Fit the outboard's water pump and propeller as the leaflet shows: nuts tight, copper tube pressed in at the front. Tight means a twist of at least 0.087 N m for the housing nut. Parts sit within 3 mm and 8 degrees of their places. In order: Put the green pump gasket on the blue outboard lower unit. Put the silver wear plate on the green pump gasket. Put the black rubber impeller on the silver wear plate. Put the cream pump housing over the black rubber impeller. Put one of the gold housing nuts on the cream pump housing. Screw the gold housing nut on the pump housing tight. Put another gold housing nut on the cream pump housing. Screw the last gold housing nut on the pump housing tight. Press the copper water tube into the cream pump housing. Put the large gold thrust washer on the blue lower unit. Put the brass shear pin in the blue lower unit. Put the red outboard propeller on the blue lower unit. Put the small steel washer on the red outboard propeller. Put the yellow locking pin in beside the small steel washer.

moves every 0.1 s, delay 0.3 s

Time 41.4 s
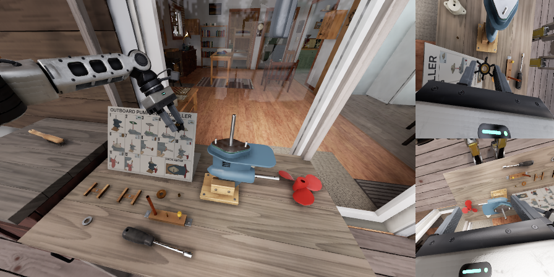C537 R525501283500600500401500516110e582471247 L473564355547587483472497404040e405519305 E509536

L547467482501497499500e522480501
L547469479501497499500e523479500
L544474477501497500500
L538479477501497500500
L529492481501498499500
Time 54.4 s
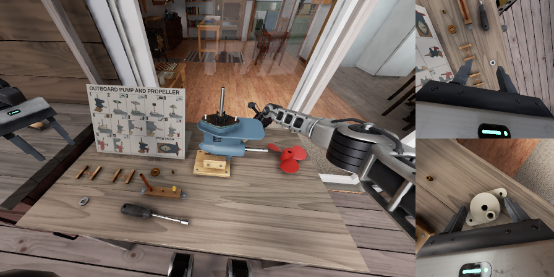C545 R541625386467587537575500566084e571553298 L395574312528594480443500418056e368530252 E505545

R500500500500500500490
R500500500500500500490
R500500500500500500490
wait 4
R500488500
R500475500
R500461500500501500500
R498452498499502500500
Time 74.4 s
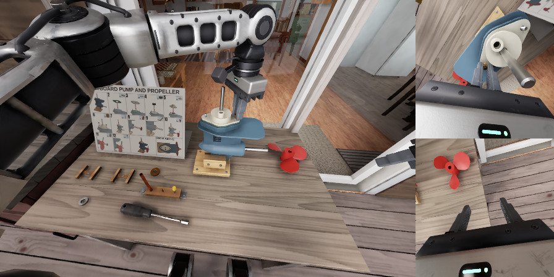C545 R613573302503594534600500492066e625542216 L518565339500600500458500591010e453514310 E505545

L499500498500558500500
L499500498500550500510
L499500500500510500507
L500500501500467500500e501495499
L501500502500446500500
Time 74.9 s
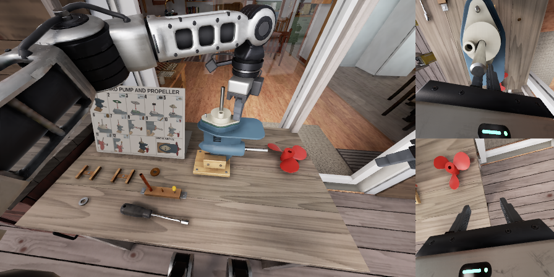C545 R613573302503594534600500492066e625542216 L518565339500600500551500586012e452516311 E505545

L501499502500442500500
L500500502500442500500e503495499
L499500502500447500500
L500500501500467500500
L500500500500488500500
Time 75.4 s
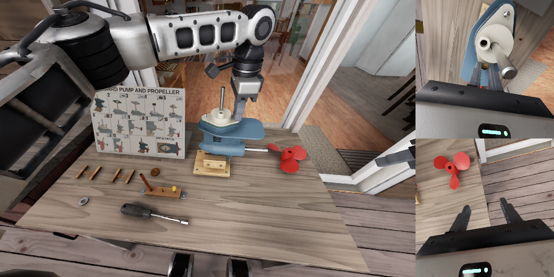C545 R613573302503594534600500492066e625542216 L518565339500600500486500599016e452515311 E505545

L500500500500498500500
hold
L500500500500504500484
L500500499500524500500
L500500499500545500500e500503501
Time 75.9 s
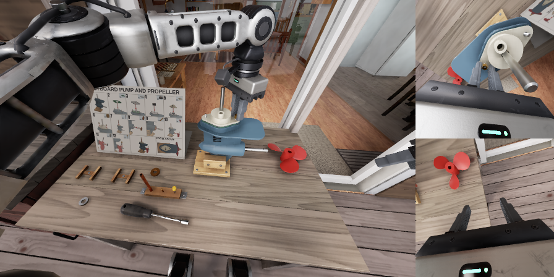C545 R613573302503594534600500492066e625542216 L518565340500600500448500585016e453514310 E505545

L500500498500556500500
L500500498500558500500e500502501
L499500498500558500500
L499500498500549500510
L499500500500510500507
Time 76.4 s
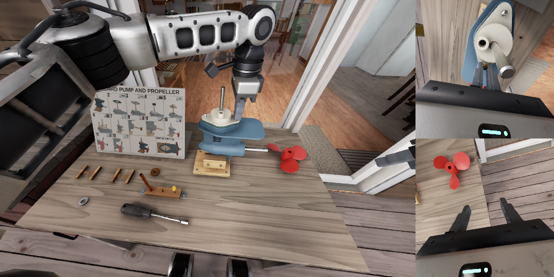C545 R613573302503594534600500492066e625542216 L518565339500600500512500599009e452515311 E505545

L500500501500467500500e501496499
L501500502500446500500
L501499502500442500500
L500500502500442500500e501495498
L500500501500450500484
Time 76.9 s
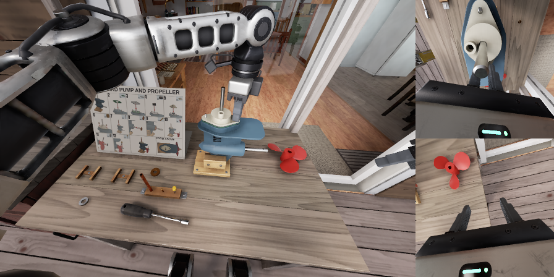C545 R613573302503594534600500492066e625542216 L518565339500600500529500596016e452516311 E505545

L500500500500491500500
L500500499500533500500e499502501
L500500499500553500500
L500500498500558500500
L499500498500558500500e498503501
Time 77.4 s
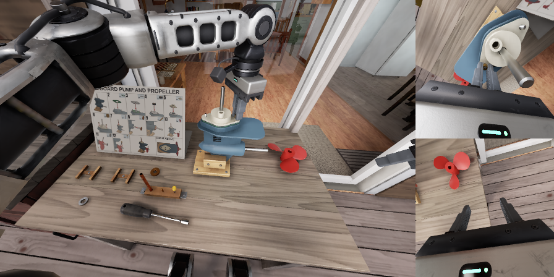C545 R613573302503594534600500492066e625542216 L518565339500600500471500596009e453514310 E505545

L499500498500550500510
L500500499500510500507
L500500501499467500500e502496499
L500500502500446500500
L501499502500442500500
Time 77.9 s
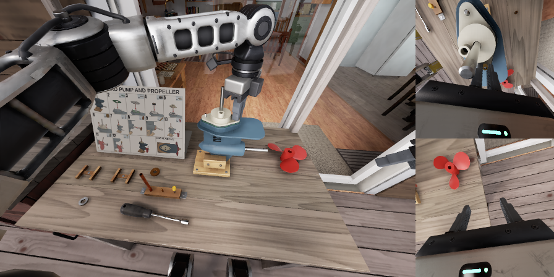C545 R613573302503594534600500492066e625542216 L518565338500600500560500580020e452516311 E505545

L500500502500442500500
L500500502500450500484e502495499
L500500500500490500500
L500500499500533500500
L500500499500554500500e500503501
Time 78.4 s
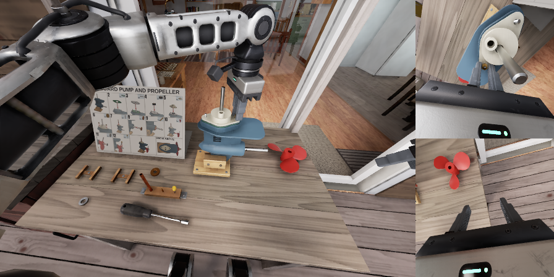C545 R613573302503594534600500492066e625542216 L518565339500600500476500597016e452515311 E505545

L500500498500558500500
L499500498500558500500
L499500498500550500510
L499500500500510500507e500498500
L500500501500467500500
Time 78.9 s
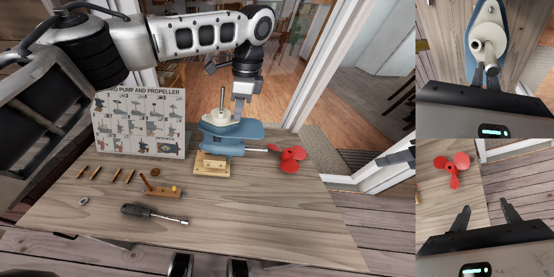C545 R613573302503594534600500492066e625542216 L518565339500600500533500594009e452515311 E505545

L501500502500446500500
L501500502500442500500e501495498
L500500502500442500500
L500499501500450500484
L500500500500490500500
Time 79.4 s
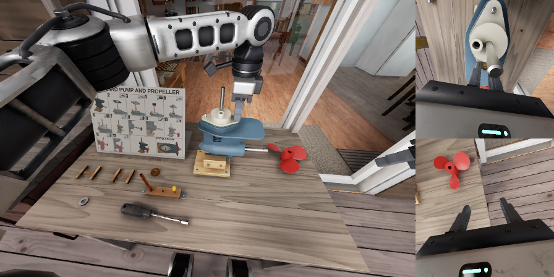C545 R613573302503594534600500492066e625542216 L518565339500600500508500600016e452516311 E505545

L500500499500533500500e498501500
L500500499500554500500
L500500498500558500500
L499500498500558500500e498503501
L499500498500550500510
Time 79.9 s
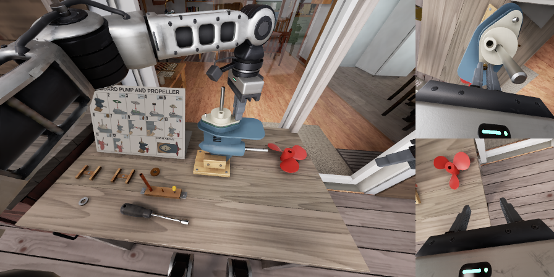C545 R613573302503594534600500492066e625542216 L518565339500600500490500600009e452515311 E505545

L499500499500510500507
L500500501500467500500
L501500502500446500500e503495499
L501500502500442500500
L500499502500442500500e501493498
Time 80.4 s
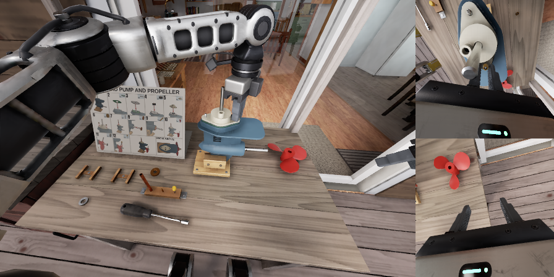C545 R613573302503594534600500492066e625542216 L518565339500600500548500587016e452516311 E505545

L499500502499446500500
L500500501500466500500
L500500500500488500500
hold
hold
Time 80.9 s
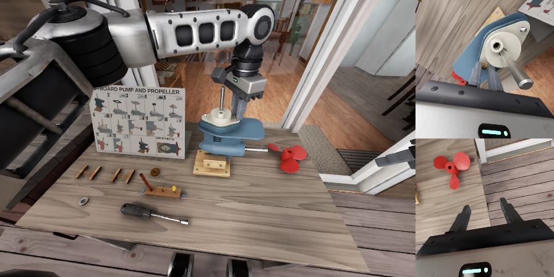C545 R613573302503594534600500492066e625542216 L518565340500600500452500588016e452514310 E505545

L501500499500524500484
L501500498500548500500e500503501
L500501499500557500500
L500501498500558500500
L500500498500558500500e500504501
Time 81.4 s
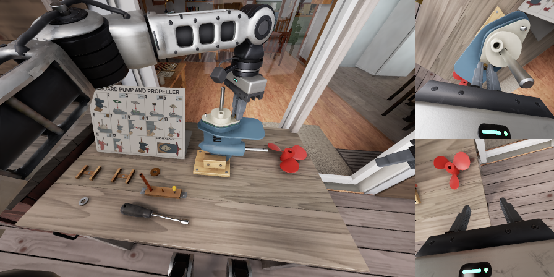C545 R613573302503594534600500492066e625542216 L518565339500600500470500595010e452514311 E505545

L499500498500550500510
L500500499500510500507
L501500501500467500500e501496499
L501501502500446500500
L500500502500442500500
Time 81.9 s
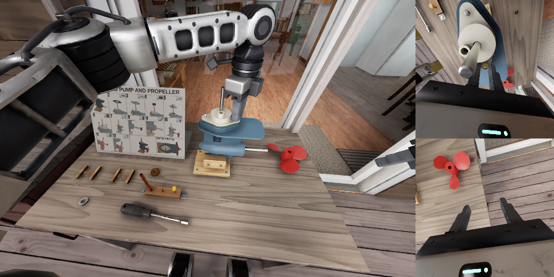C545 R613573302503594534600500492066e625542216 L518565338500600500560500580019e452517311 E505545

L500500502500442500500e501494498
L500500502500450500484
L500500500500490500500
L500500499500533500500
L500500499500554500500e499503501
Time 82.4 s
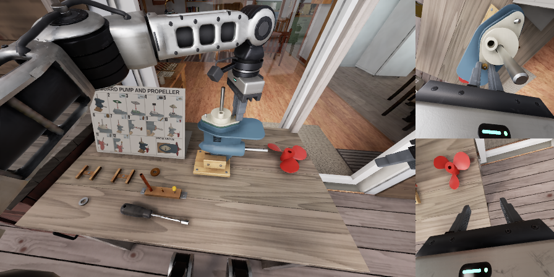C545 R613573302503594534600500492066e625542216 L518565339500600500467500594010e452514311 E505545

L500500498500558500500
L499500498500558500500
L499499498500550500510e499503501
R500500500 L499499500500510500507
L500500501500467500500
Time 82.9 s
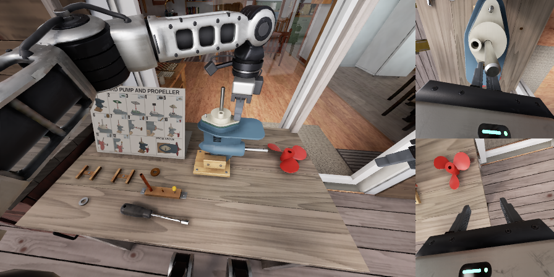C545 R613573302503594534600500492066e625542216 L518565339500600500533500594009e452516311 E505545

L501501502500446500500e502495499
L501500502500442500500
L500499502500442500500
L499500501500450500484e501496499
L500500500500490500500
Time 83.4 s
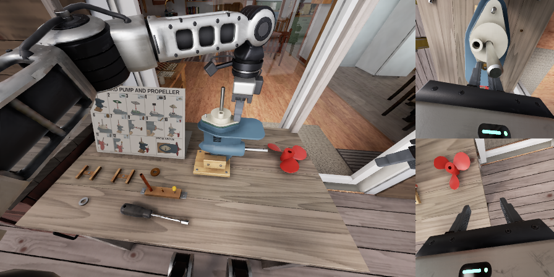C545 R613573302503594534600500492066e625542216 L518565339500600500508500600016e452516311 E505545

L500500499500533500500
L500500499500554500500e499503501
L500500498500558500500
L499500498500558500500
L499500498500550500510e500502501
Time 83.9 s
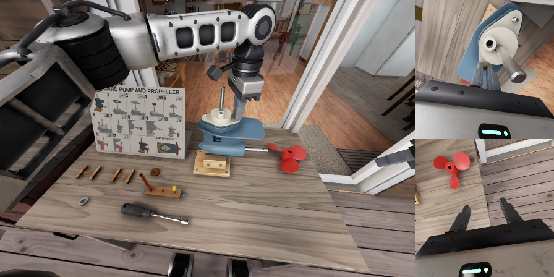C545 R613573302503594534600500492066e625542216 L518565339500600500491500600009e452515311 E505545

L500500499500510500507
L500500501500467500500
L501500502500446500500e502496499
L501500502500442500500
L500500502500442500500e500494498
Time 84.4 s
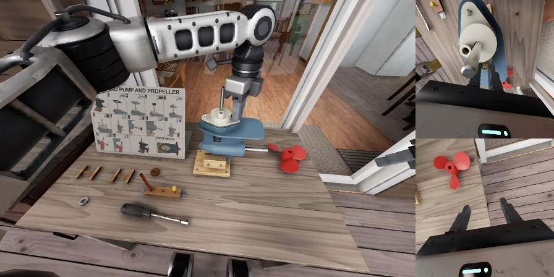C545 R613573302503594534600500492066e625542216 L518565339500600500549500587016e452516311 E505545

L499500502500450500484
L500500500500490500500
L500499500500533500500
L500499499500554500500e499503501
L500499498500558500500
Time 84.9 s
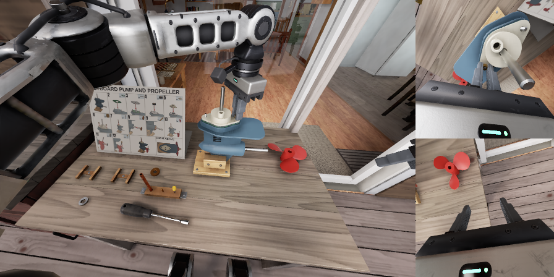C545 R613573302503594534600500492066e625542216 L518565339500600500458500591010e452514310 E505545

L500499498500558500500
L499499498500550500510e497501500
L500499499500510500507
L501500501500467500500
L501501502500446500500
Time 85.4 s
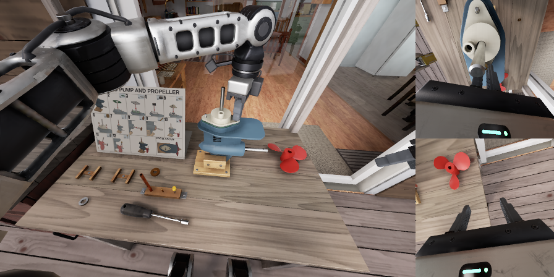C545 R613573302503594534600500492066e625542216 L518565339500600500552500586010e452517311 E505545

L500500502500442500500e502495499
L500500502500442500500
L500500502500446500500
L499501501500466500500e499496499
L499500500
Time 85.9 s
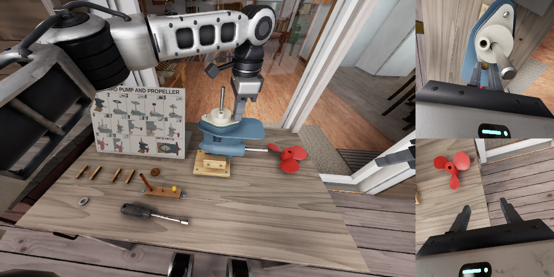C545 R613573302503594534600500492066e625542216 L518565339500600500487500599016e452515311 E505545

hold
hold
L501500499500524499484
L502500498500548499500
L501500499500557500500e501504501
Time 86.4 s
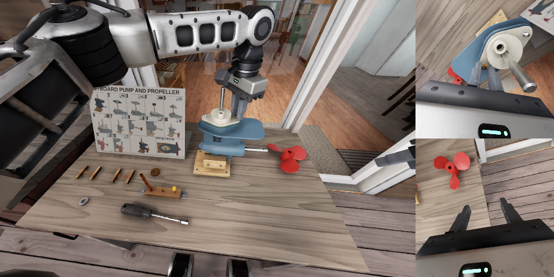C545 R613573302503594534600500492066e625542216 L518565340500600500448500586016e452514310 E505545

L501500498500557500500
L500500498500557500500
L500500498500550500510e500503501
L500500499500510500507
L501500501500467500500
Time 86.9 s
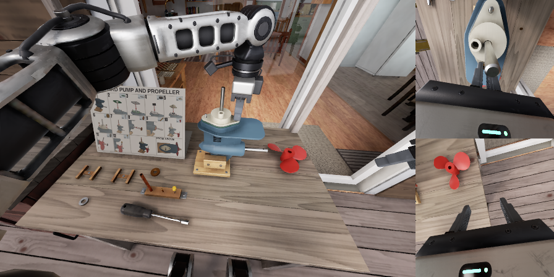C545 R613573302503594534600500492066e625542216 L518565339500600500533500594009e452516311 E505545

L501500502500446500500e500495498
L500500502500443500500
L500499502500443500500
L499500502499450500484e502495499
L500500501500490500500
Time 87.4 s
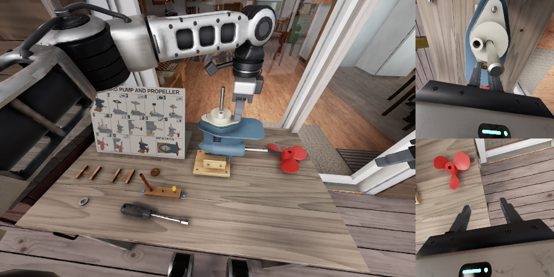C545 R613573302503594534600500492066e625542216 L519565339500600500508500600016e452516311 E505545

L500500499500533500500
L500500498500554500500
L500500498500557500500e499504501
L499500498500557500500
L499500499500550500510
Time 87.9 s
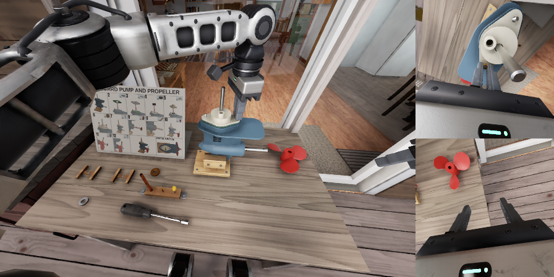C545 R613573302503594534600500492066e625542216 L519565339500600500491500600009e453515311 E505545

L499500500500510500507e499499500
L500500501500467500500
L501500501500446500500
L501500502500442500500e501494498
L500500502500442500500
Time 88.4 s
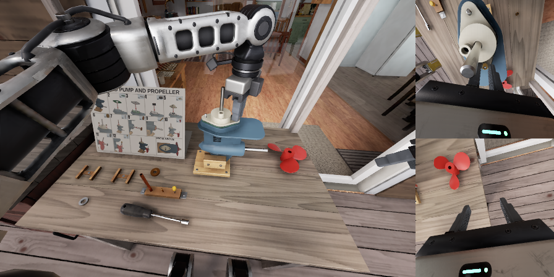C545 R613573302503594534600500492066e625542216 L518565339500600500548500588016e452517311 E505545

L500500502500451500484
L500500500500491500500
L500500499500533500500e499501500
L500500499500553500500
L500500498500557500500
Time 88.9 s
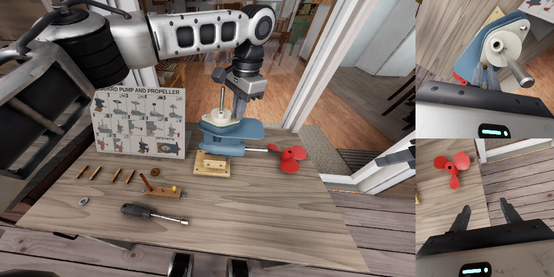C545 R613573302503594534600500492066e625542216 L518565340500600500458500591010e453514311 E505545

L499500498500558500500e497503501
L499500499500550500510
L500500500500510500507
L500500501500467500500
L501500501500446500500e502495499
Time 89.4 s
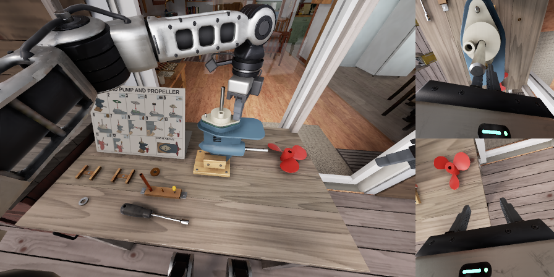C545 R613573303503594534600500492066e625542216 L518565339500600500552500586014e452516311 E505545

L500500502500442500500
L500500502500442500500e500494498
L500500502500450500484
L500500500500491500500
L500500499500533500500
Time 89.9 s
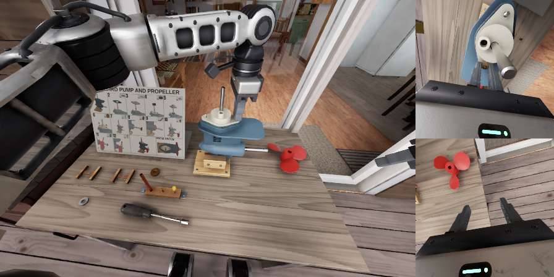C545 R613573302503594534600500492066e625542216 L518565339500600500486500599016e452515311 E505545

L500500499500554500500e500503501
L500500498500558500500
L499499498500558500500
L499499499500550500510e499503501
L500499500500510500507
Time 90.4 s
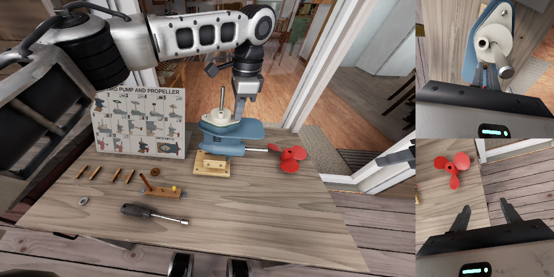C545 R613573302503594534600500492066e625542216 L518565339500600500513500599009e452515311 E505545

L500499501500466500500e501495499
L501501501500446500500
L501500502500443500500
L500500502500442500500e502496499
L499500502500446500500
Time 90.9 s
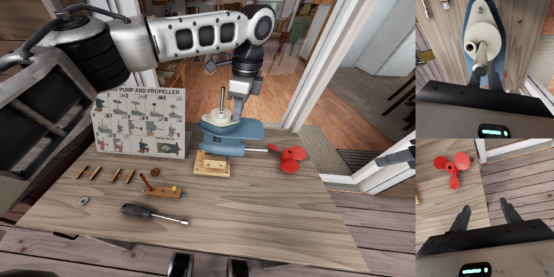C545 R613573302503594534600500492066e625542216 L518565339500600500529500596016e452516311 E505545

L500500501500466500500
L500500500
hold
hold
L500500499500524499484e500499501
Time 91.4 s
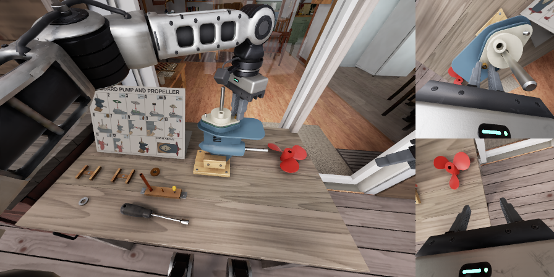C545 R613573302503594534600500492066e625542216 L518565340500600500448500586016e453514311 E505545

L500500499500548499500
L500500498500557500500
L499500498500557500500e499503501
L499500498500557500500
L499500499501550500510
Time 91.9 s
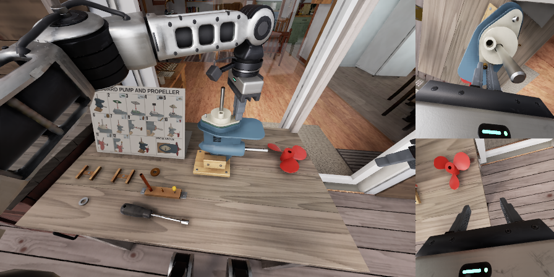C545 R613573303503594534600500492066e625542216 L519565339501600500491500600009e452515311 E505545

L499500500501510500507
L500500501500467500500e501496499
L501500501499446500500
L501500502500443500500
L500500502500443500500e501495499
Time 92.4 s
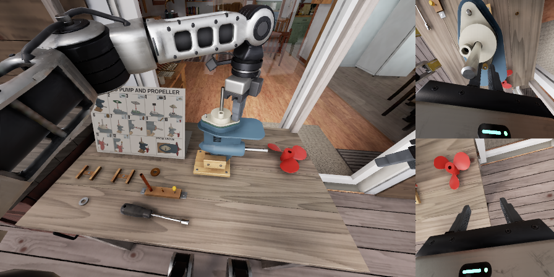C545 R613573302503594534600500492066e625542216 L518565339501600500548500588016e452517311 E505545

L499500502500450500484
L500500500499490500500
L500500500500533500500
L500500499500553500500e499501500
L500500498501558500500
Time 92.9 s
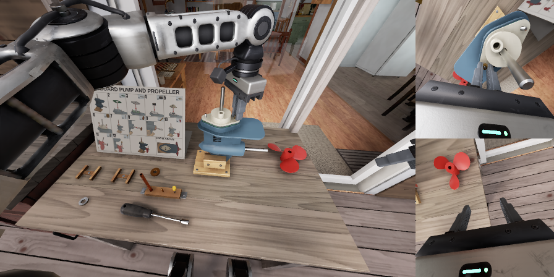C545 R613573303503594534600500492066e625542216 L518565339500600500458500591010e452514311 E505545

L499500498501558500500
L499500498500550500510
L500500499500510500507e500499500
L500500501500467500500
L501500502500446500500
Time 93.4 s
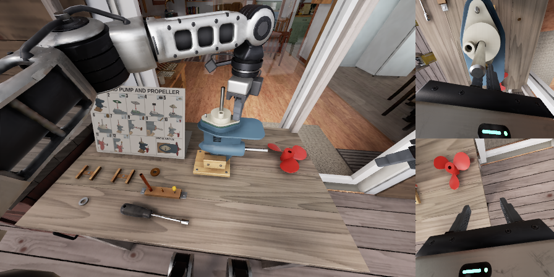C545 R613573302503594534600500492066e625542216 L518565339501600500552500586009e452516311 E505545

L501500502499442500500e502494498
L500500502499442500500
L499499502500450500484
L500500500500490500500
L500500500500533500500
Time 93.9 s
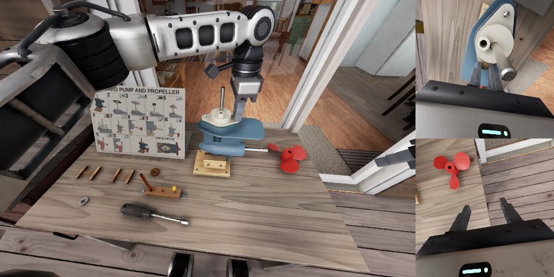C545 R613574302503594534600500492066e625542216 L518565339500600500486500599016e452515311 E505545

L500500499500554500500e499501500
L500500498501558500500
L499500498501558500500
L499500498500550500510
L499500499500510500507
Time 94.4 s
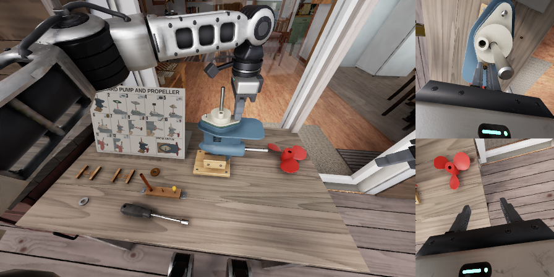C545 R613573302503594534600500492066e625542216 L518565339500600500512500599009e452515311 E505545

L500500501500467500500e501496499
L501500502500446500500
L501500502500442500500
L500500502500442500500e502495499
L500500502499450500484
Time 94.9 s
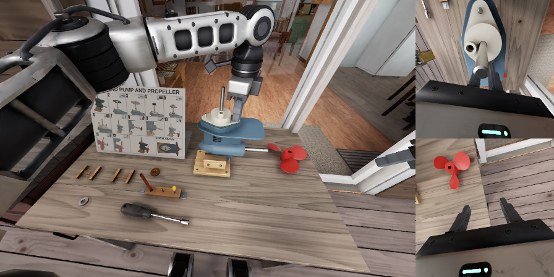C545 R613573302503594534600500492066e625542216 L518565339500600500529500596016e452516311 E505545

L500500500499490500500
L500500500500533500500e499501500
L500500499500554500500
L500500498500558500500
L499500498500558499500e496503501
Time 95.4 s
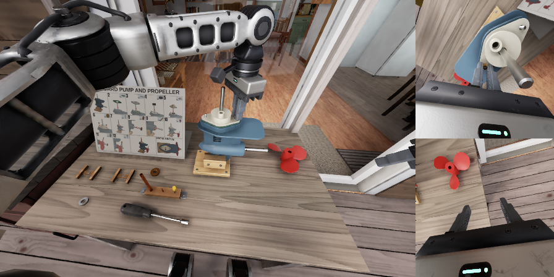C545 R613573303503594534600500492066e625542216 L518565339500600500470500595009e452515311 E505545

L499500498500550499510
L499500499500510500507
L500500501500467500500
L501500502500446500500e502495499
L501500502500442500500
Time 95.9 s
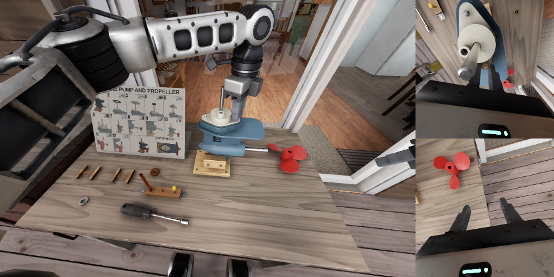C545 R613573302503594534600500492066e625542216 L518565338501600500560500580019e451516311 E505545

L500499502500442500500
L499500502499446500500e501495499
L500500501499466500500
L500500500
hold
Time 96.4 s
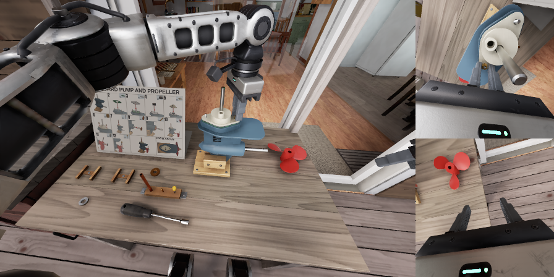C545 R613573302503594534600500492066e625542216 L518565340501600500466500594016e452515311 E505545

hold
L501500499500524500484
L502500498501548500500
L501500498501557500500e501503501
L500500498500557500500
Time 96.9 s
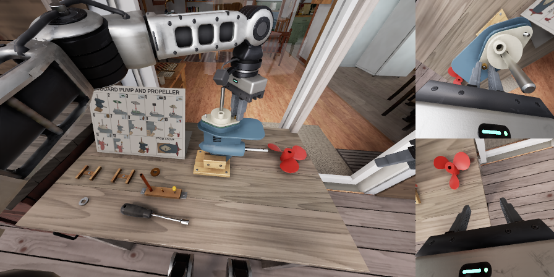C545 R613574302503594534600500492066e625542216 L518565340501600500452501588016e452514311 E505545

L500500498500557500500
L500500498500550500507e500503501
L500500499500510500500
L500500501500467500500
L500500502500447500500e501495499
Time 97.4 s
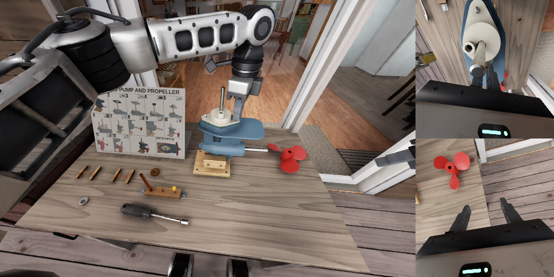C545 R613573302503594534600500492066e625542216 L518565339500600500551500586009e452517311 E505545

L500500502500443500500
L500500502500442500500
L500500502500450500484e500495498
L500500501500490500500
L501500499500533500500
